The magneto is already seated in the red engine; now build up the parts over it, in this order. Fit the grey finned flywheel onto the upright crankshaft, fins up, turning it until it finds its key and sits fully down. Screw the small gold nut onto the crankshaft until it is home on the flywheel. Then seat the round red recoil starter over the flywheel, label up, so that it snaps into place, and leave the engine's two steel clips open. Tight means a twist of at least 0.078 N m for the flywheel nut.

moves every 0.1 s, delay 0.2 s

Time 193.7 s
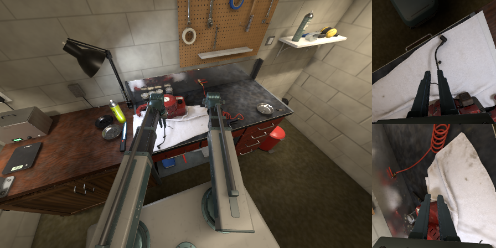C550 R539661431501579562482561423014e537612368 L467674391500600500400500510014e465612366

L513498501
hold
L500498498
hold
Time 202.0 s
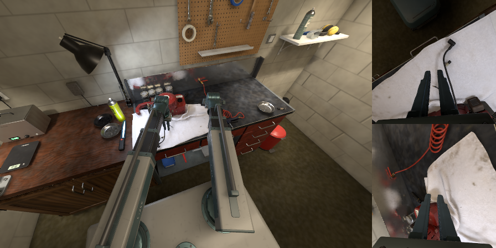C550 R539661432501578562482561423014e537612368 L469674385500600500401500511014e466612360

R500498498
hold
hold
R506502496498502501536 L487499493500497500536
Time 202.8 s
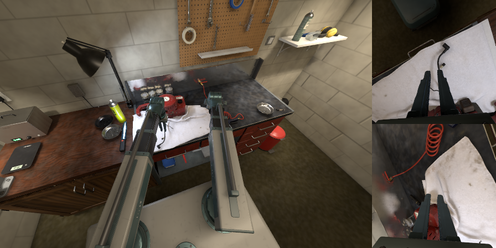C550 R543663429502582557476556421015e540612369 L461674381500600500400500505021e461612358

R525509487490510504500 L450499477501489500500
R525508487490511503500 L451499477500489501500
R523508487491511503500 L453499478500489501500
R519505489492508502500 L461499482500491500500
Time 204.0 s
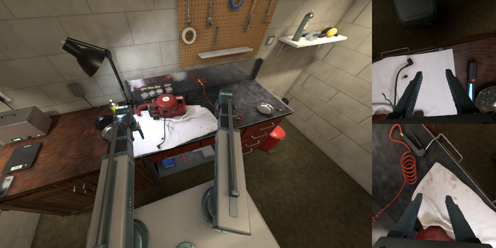C550 R562671421506594534450532420050e553612375 L424674365500600500403500477050e430612341

hold
hold
hold
hold
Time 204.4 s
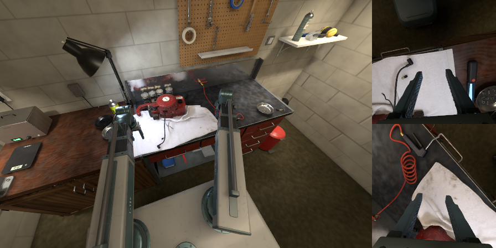C550 R561671421506594534450532420050e553612375 L425674365500600500403500478050e430612341

hold
hold
hold
hold
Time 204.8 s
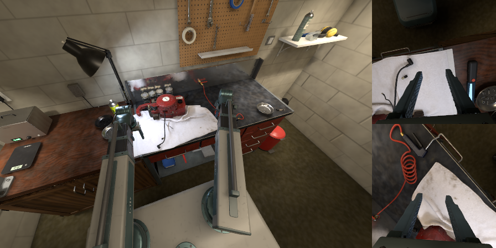C550 R561671421506594534450532420050e553612375 L425674365500600500403500478050e430612341

done
